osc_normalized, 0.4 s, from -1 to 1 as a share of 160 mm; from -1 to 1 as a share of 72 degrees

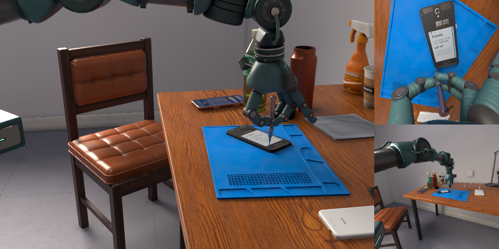R 675 477 69, 4 7 -100, 43 90 8, 0, tips 0 -10 127, 35 104 128, 12 6 130, -12 6 130, -35 89 140. Camera 1051 -299 404, -57 73 -37, 79 61 -1

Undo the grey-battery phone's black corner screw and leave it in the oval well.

[-0.009, 0.012, -0.002, 0.006, -0.002, -0.617, 0.99, 0.000, 0.000, 0.000, 0.000, 0.000, 0.000, 0.000, 0.000, 0.000, 0.000, 0.000, 0.000, 0.000, 0.000, 0.000]
